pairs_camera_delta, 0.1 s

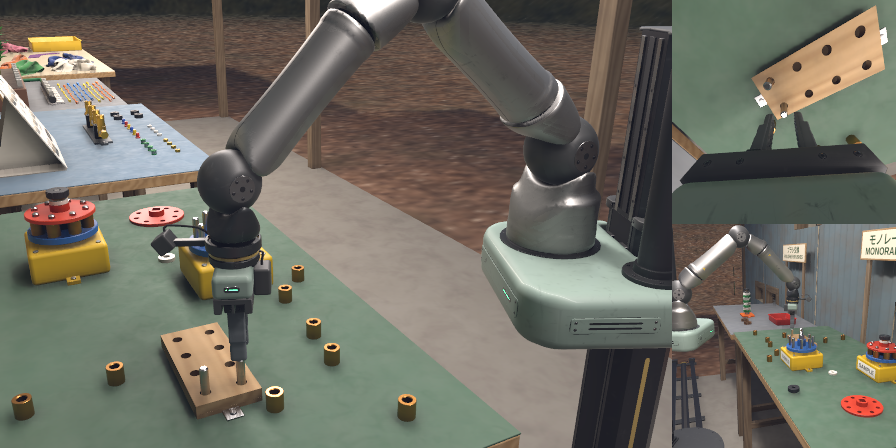R -128 158 850, 0 94 35, -7 -35 93, 28. Base. Camera 527, 0 -94 -35

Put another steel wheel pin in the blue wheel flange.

position x=-1 y=+14 z=+5
